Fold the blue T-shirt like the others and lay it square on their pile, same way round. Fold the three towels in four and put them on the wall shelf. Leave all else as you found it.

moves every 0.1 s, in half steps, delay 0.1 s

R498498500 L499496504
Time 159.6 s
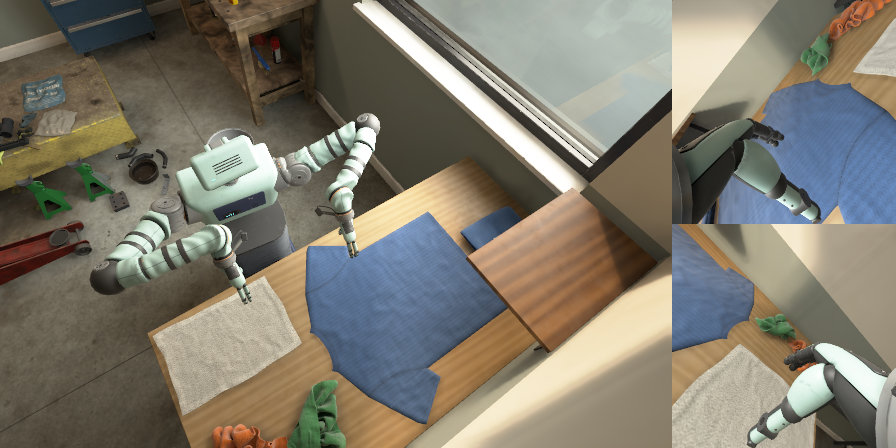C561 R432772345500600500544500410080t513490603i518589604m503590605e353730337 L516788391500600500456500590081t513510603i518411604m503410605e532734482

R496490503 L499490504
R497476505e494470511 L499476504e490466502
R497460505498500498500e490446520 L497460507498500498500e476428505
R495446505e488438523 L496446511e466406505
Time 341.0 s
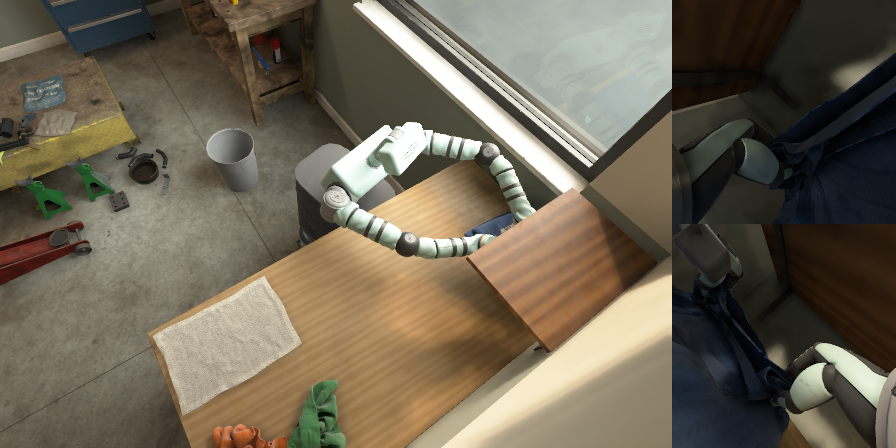C561 R681813371548581467567441454003t509527605i518542605m503545608e569787393 L723813395549581466434559546000t517469604i518456606m504462604e656773486

L496496501
hold
R494494501
R494498501 L496500501
R494508501 L496508501
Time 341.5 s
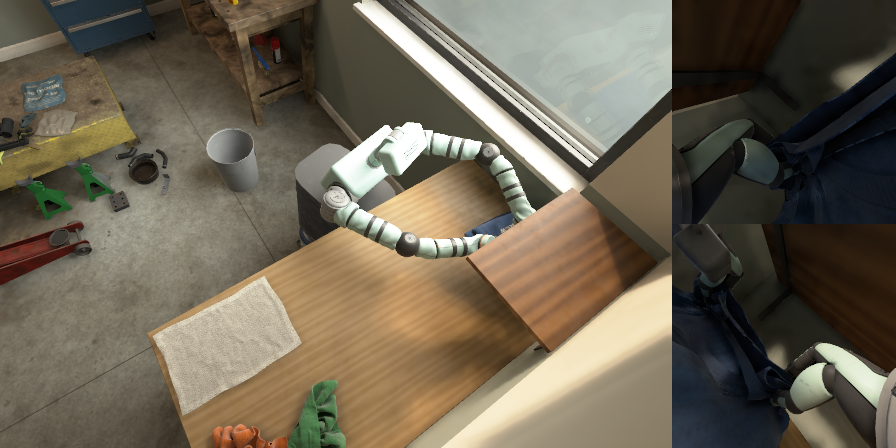C561 R681813371548581467567442454003t509527605i518542605m503545608e569787393 L723813394549581466434559546000t517469604i518456606m504462604e656773486

R494516501500500502500 L496514503502500502500
R494516501503500504500 L496516503503500504500
R495516503 L496516501
R494516501500500502500 L496516501500500502500
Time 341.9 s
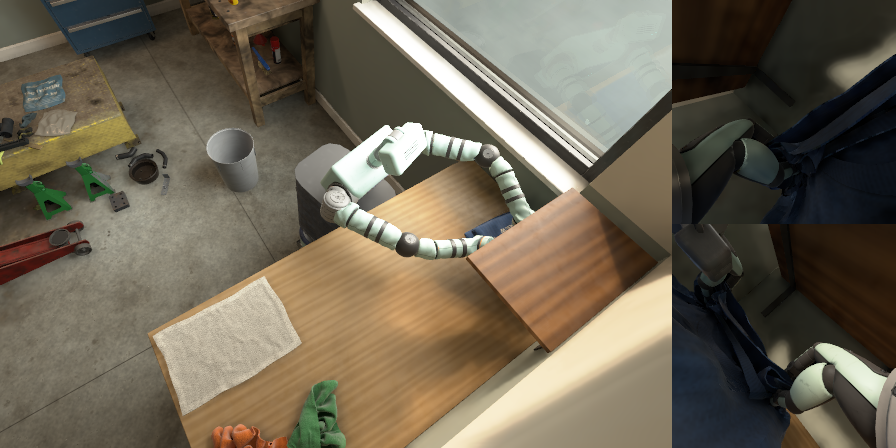C561 R681817371547582468567443453003t509527605i518542605m503545608e569789393 L723817394547582467433557547000t517469604i518456606m504462604e656774486

R494514499500500502500 L496514503502500502500
R494506501
hold
hold
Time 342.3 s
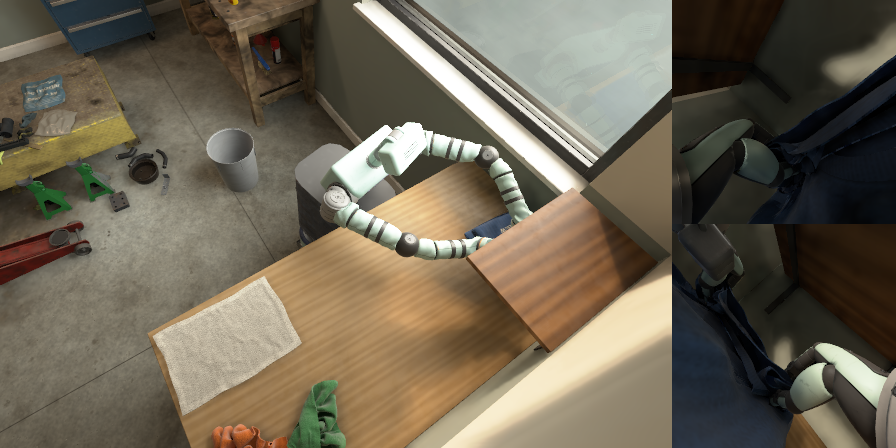C561 R681819371546583468568444453003t509527605i518542605m503545608e570790394 L723819395546583468432556547000t517469604i518456606m504462604e656776485

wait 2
R496496499t510544474i495472482m503480487 L498496500t503461475i495531481m501511493
R498494498t507528487i498487493m501493494 L500494500t500476488i498516492m500499498
R500494498t504502498i499509500m501511499 L500494498t497502499i499493499m500483501
R498494498t504488500i500521500m501517498 L500494498t496516500i500482499m500479501
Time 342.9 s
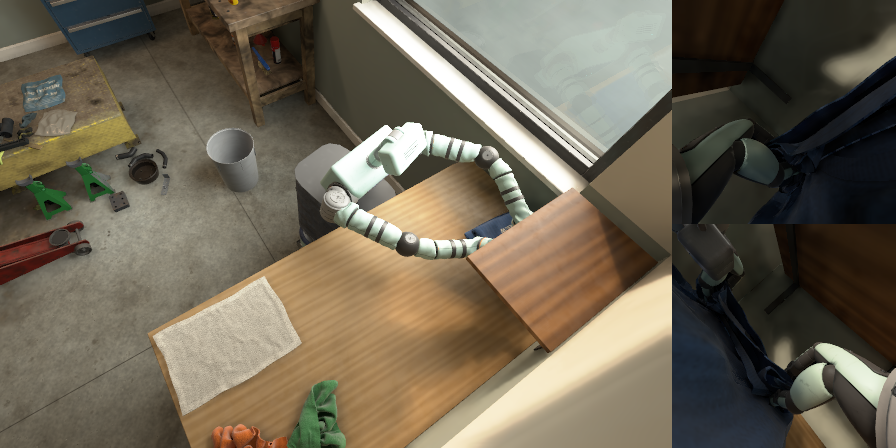C561 R681819370546583468568444453004t509528605i518543606m502546608e570790394 L724819394546583468432556547000t516469604i518455606m503460604e656776485

R498494500t504485500i500521499m501516498 L502494500t496519500i500480498m500481501
R498494498t502484500i500518498m501512498 L500492500500500500500t497520500m500486500
R498492498t501492500i500508499m500505499 L498492498t498515500i500494500m500493501
R498492498t500495500i500501500 L500494498
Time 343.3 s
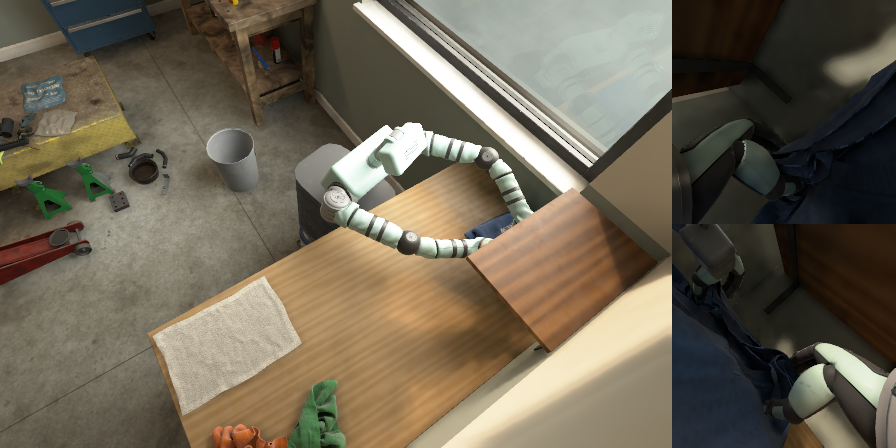C561 R682818370546583468568444453037t513515604i518566605m504564605e571790396 L724818394546583468432556547036t513485604i517435605m503438605e655776484

R498494498i500497501 L500494500t499507500i500502501
R498494500t500499500 L500494500t499504500m500501500
R496492501t500507500m500499500 L500494500t499502500i500501500
R496492499t501516498i500494499m500496499 L500494500t499500500
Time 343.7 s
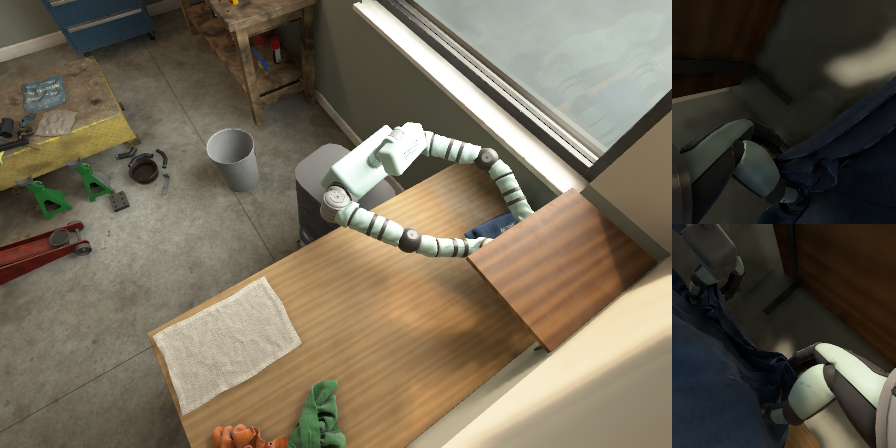C561 R683818369546583468568444453039t513512604i518564605m503564605e572790398 L725818393546583468432556547042t512491604i518436606m503436606e655776483

R496494499t502522496i499490498m500494499 L500494498t499499501
R496494499t501516496m500494499 Lt500497501
Rt500507499m500495500 Lt500497500
Rt499499501i500499500 L496494503t500496500
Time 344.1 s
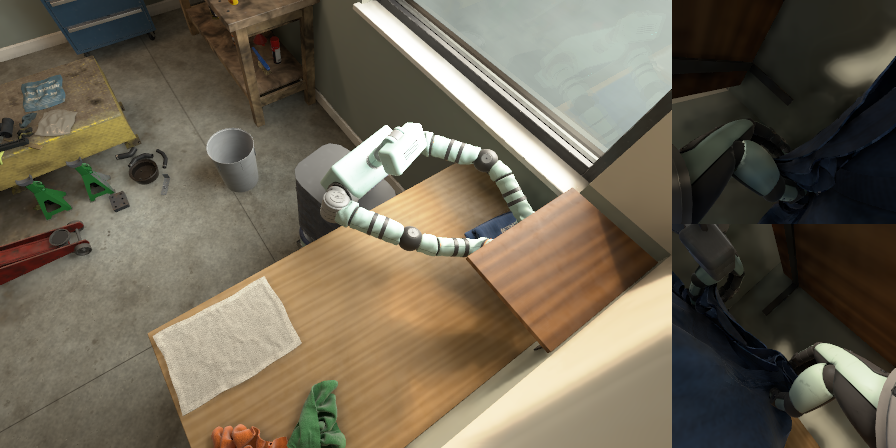C561 R684817369546583468568444453013t514532601i517556604m503558604e573790400 L726817392546583468432556547040t512489605i518437605m503437606e654776482

Rt499496502i501501501
Lt500497500
Rt500497501
Ri500501500
Rt500498501 Lt499499500
Rt500498501 Lt499499500
Rm500500501
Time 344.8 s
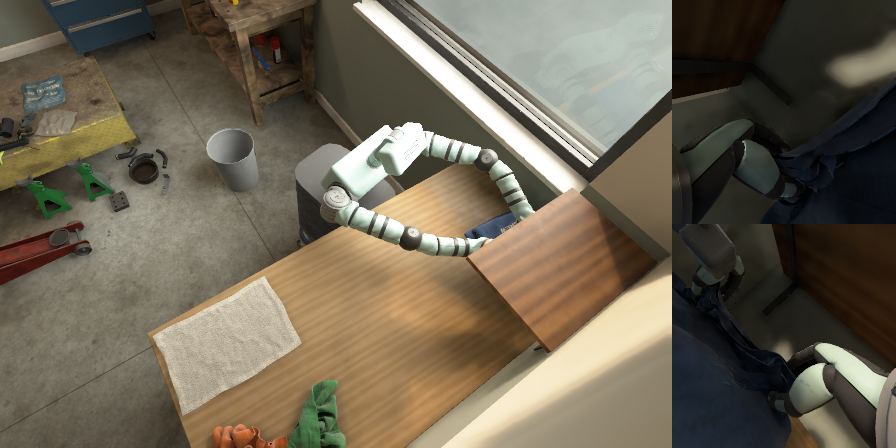C561 R684817369546583468568444453018t513526604i518557605m503556604e573789400 L726817393546583468432556547035t513485604i518437605m503437606e654776482

R490496502t500499500i500501500
hold
Rm500499500
R493496504
Ri500500501
hold
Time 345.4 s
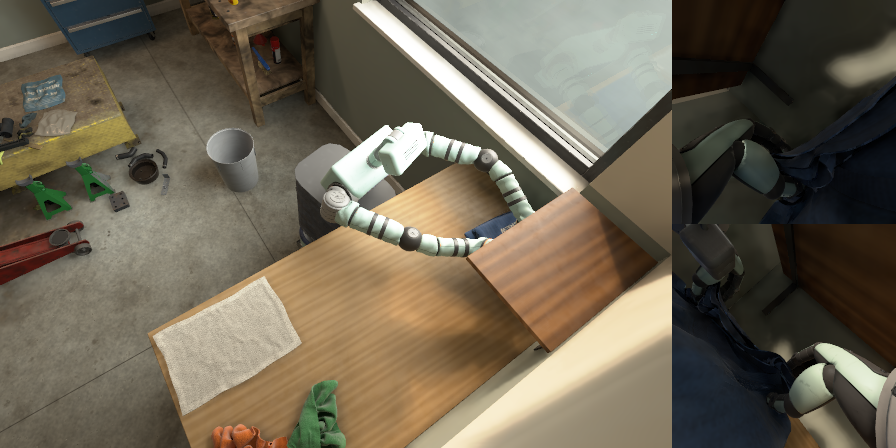C561 R684817369546583468568444453019t513525604i518558605m503556605e573789399 L726817393546583468432556547035t512484604i518437605m503437606e654776482

R492496502 Lt500501500
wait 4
R492494502 Lt500501500i500499500m500499500
R492492502t500497501i500502500m500502500 L496492501t500507500i500493500m500493500
R492490502t500490501i500507500m500509500 L496490501t500510500i500492500m500492500
R492490502t500484501i500512500m500514500 L495490503t499511500
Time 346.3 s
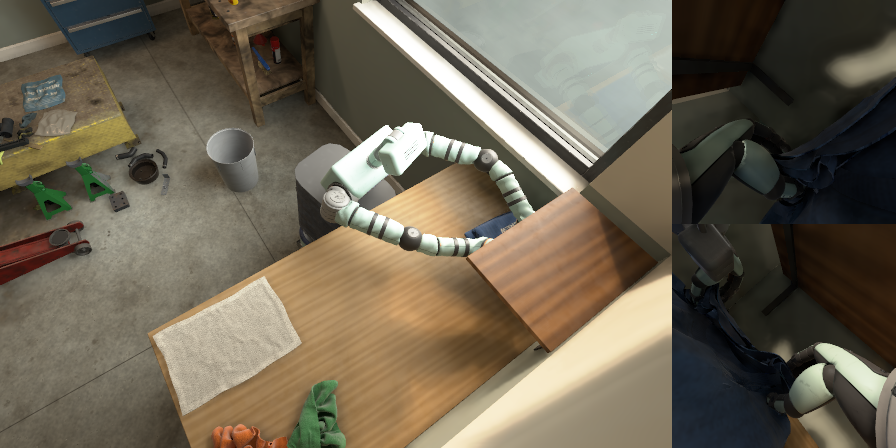C561 R684816369546583468568444453020t513525604i518558606m503556605e573789399 L726817392546583468432556547039t513486604i518435605m503435606e654776481

R492490502t500485500i500511500m500513500 L495492503t499508499
L495492503
R492492502m500504500 L494490501
R490490502 L496490501
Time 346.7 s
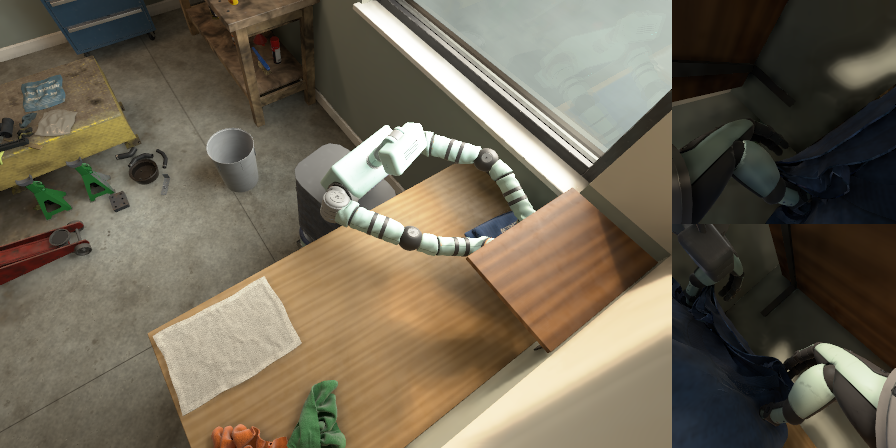C561 R684815369546583468568444453048t513510605i518570606m503570605e573789400 L726815393546583468432556547055t513496604i518429605m503429606e654775482

Lt500500501
Rt500499500 Lt500499501
L495496503t500497501
Lt500496500
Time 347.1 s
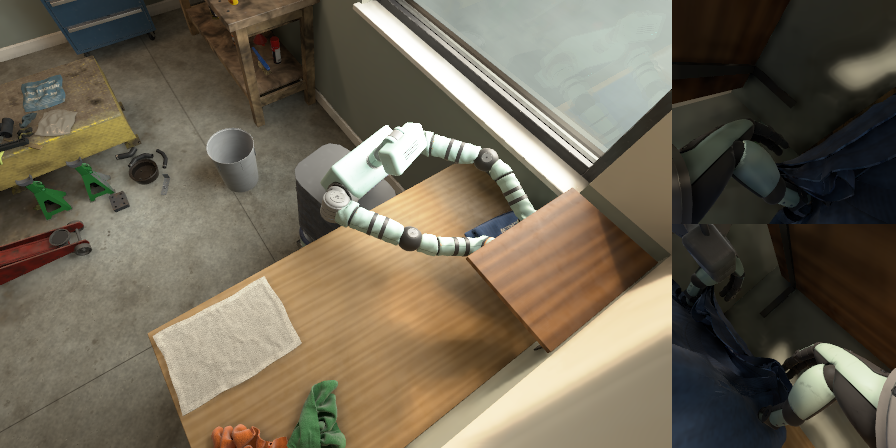C561 R684814369546583468568444453051t513508605i518571606m503572605e572788399 L726815392546583468432556547056t513497604i518429605m503429606e654775482

hold
hold
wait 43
B503499500
B513496500
